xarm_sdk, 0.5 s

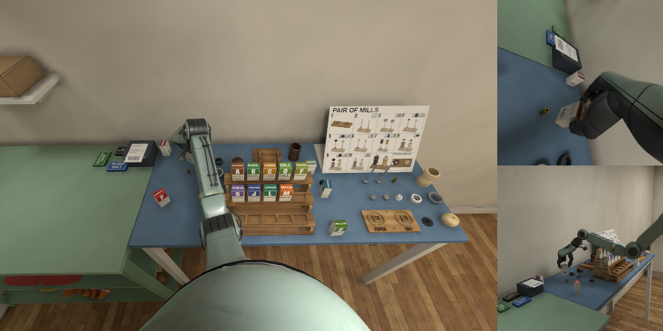R 741 315 115, 25 -9 -96, 51 86 6, 24, tips 19 26 148, 20 85 150, 8 54 76, -13 52 68. Base. Head 5 50. Camera 107 7 808, 64 5 -77, 8 -100 0
arm.set_servo_cartesian([741.3, 315.0, 114.6, 176.7, 15.1, 148.3])
arm.set_gripper_position(179)
arm.move_thumb(19.4, 25.8, 148.5)
arm.move_index(20.5, 84.6, 150.2)
arm.move_middle(8.2, 53.7, 76.0)
arm.move_ring(-13.3, 51.5, 67.7)
base.move(0.0, 0.0, 0.0)
head.move(4.6, 50.3)

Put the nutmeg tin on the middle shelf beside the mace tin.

arm.set_servo_cartesian([667.2, 297.4, 132.4, 177.4, 15.2, 128.3])
arm.set_gripper_position(72)
arm.move_thumb(20.5, 34.3, 147.0)
arm.move_index(21.3, 76.2, 148.2)
arm.move_middle(8.2, 53.6, 76.2)
